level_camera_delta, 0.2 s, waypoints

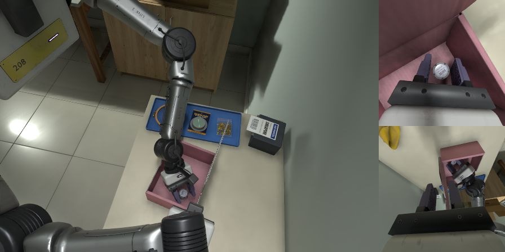R 44 598 107, 12 94 32, -93 0 36, 30. L 40 814 231, 34 71 -62, -88 0 -48, 44. Base. Camera 856, 6 85 53, 100 -7 0

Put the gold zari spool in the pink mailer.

L500496500 B500500500
